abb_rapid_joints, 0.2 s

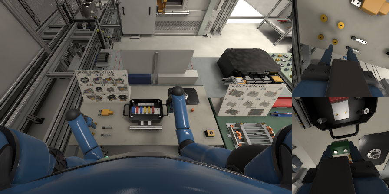R joints -3 8 98 0 -105 -87, 480 -192 129, 0 0 -100, 100 0 0, 55. L joints 35 -6 110 0 -104 -25, 337 399 112, 0 0 -100, 17 -98 0, 48. Torso joints 845. Base. Head 0 58. Camera 99 0 906, 53 0 -85, 0 -100 0
T_ROB_R: MoveAbsJ [-3.5,7.7,97.6,-0.2,-105.3,-86.7], vmax, fine, tool0;
T_ROB_R: g_MoveTo 55.0;
T_ROB_L: MoveAbsJ [35.4,-6.1,110.1,-0.2,-104.0,-25.4], vmax, fine, tool0;
T_ROB_L: g_MoveTo 48.0;
Set_torso [845.0];
Set_base [0.0,0.0,0.0];
Set_head [-0.1,58.0];

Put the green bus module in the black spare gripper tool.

T_ROB_R: MoveAbsJ [-10.3,10.4,93.3,0.2,-103.7,-79.8], vmax, fine, tool0;
T_ROB_R: g_MoveTo 41.9;
Set_base [0.0,0.1,0.0];
Set_head [0.0,58.1];
